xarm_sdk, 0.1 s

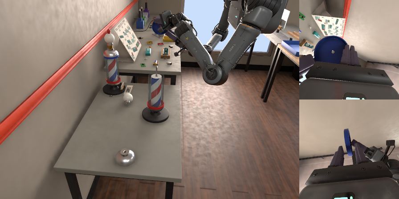R 432 -139 442, 83 8 56, -2 99 -12, 36. L 501 -110 519, 66 -74 -15, 31 9 95, 4. Base. Camera 402 1251 822, 9 -84 -54, -99 -11 0
right.set_servo_cartesian([431.9, -139.3, 442.3, -11.9, 55.4, -8.6])
right.set_gripper_position(322)
left.set_servo_cartesian([501.2, -110.4, 519.0, 99.0, 16.8, 44.4])
left.set_gripper_position(34)
base.move(0.0, 0.0, 0.0)

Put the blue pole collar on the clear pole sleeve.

right.set_gripper_position(0)
left.set_servo_cartesian([501.3, -110.3, 519.2, 99.0, 16.8, 44.4])
left.set_gripper_position(3)
